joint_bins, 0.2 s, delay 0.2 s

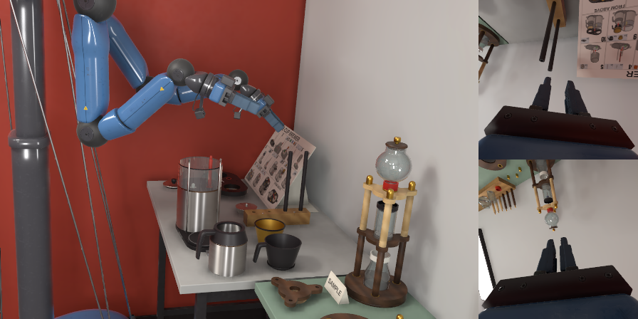R joints 26 -7 140 7 -65 -5, 501 -397 496, 88 -31 -36, 34 94 1, 13. L joints -16 28 79 5 -61 -7, 725 10 348, 67 -27 -69, 38 93 0, 30. Torso joints 845. Base. Camera 54 -1849 781, 26 92 -28, 96 -26 7

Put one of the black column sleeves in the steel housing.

131 134 125 119 135 135 35 124 143 97 132 138 122 80 128 128 128 128
